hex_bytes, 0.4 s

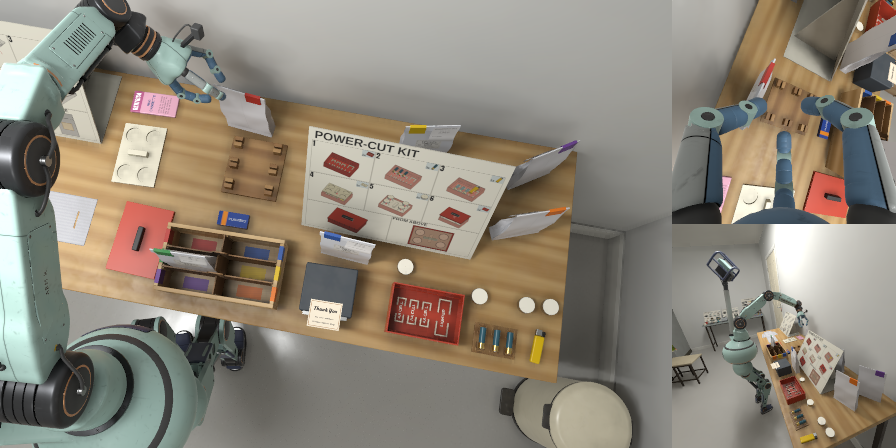R -255 982 505, 62 76 -18, -28 0 -96, 42, tips 0 -29 146, 25 14 147, -25 14 147. Base. Camera 1222, 0 98 21, 100 0 0

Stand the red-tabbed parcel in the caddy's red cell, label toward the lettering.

7C96C5862800800800B498008008008008008008008008008037FB800
